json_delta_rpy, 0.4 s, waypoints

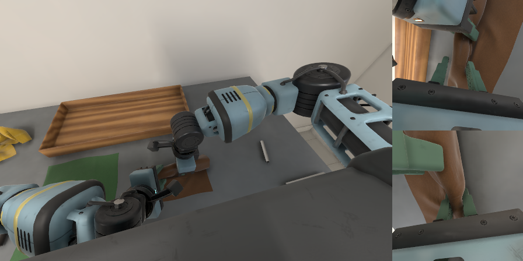R 380 -22 15, 0 14 -99, 100 -1 0, 18. L 356 43 60, 66 -26 -70, -72 1 -69, 36. Base. Head -14 52. Camera 160 -19 499, 60 -15 -78, -25 -97 0

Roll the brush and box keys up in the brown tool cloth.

{"right": {"position": {"x": 0.0, "y": 0.1, "z": -0.2}, "grip": 0.15}, "left": {"position": {"x": -0.2, "y": 3.4, "z": 5.3}, "rotation": {"roll": 0.2, "pitch": 2.1, "yaw": 0.5}}, "base": {"forward": -0.3, "left": 0.0, "turn_left": 0.0}}
